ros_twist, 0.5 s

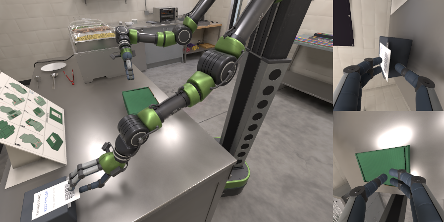R 630 17 172, -8 40 -91, 19 -89 -41, 4, tips 0 -11 146, 12 10 146, -12 10 146. L 757 559 76, 88 37 -31, -28 -12 -95, 28, tips 0 23 146, 12 -22 147, -12 -22 147. Base. Camera 515 831 537, -7 -80 -60, -99 10 -1

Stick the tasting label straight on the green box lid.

right_twist: {linear: {x: 0.000, y: 0.000, z: 0.000}, angular: {x: 0.00, y: 0.00, z: 0.00}}
right_gripper: {position: 0.004}
right_thumb: {thumb_x: 0.000, thumb_y: 0.000, thumb_z: 0.000}
right_index: {index_x: 0.000, index_y: 0.000, index_z: 0.000}
right_middle: {middle_x: 0.000, middle_y: 0.000, middle_z: 0.000}
left_twist: {linear: {x: 0.004, y: 0.001, z: -0.001}, angular: {x: 0.00, y: 0.00, z: 0.00}}
left_gripper: {position: 0.010}
left_thumb: {thumb_x: 0.000, thumb_y: -0.020, thumb_z: 0.001}
left_index: {index_x: 0.000, index_y: 0.022, index_z: 0.001}
left_middle: {middle_x: 0.000, middle_y: 0.018, middle_z: 0.000}
cmd_vel: {linear: {x: 0.000, y: 0.000}, angular: {z: 0.000}}
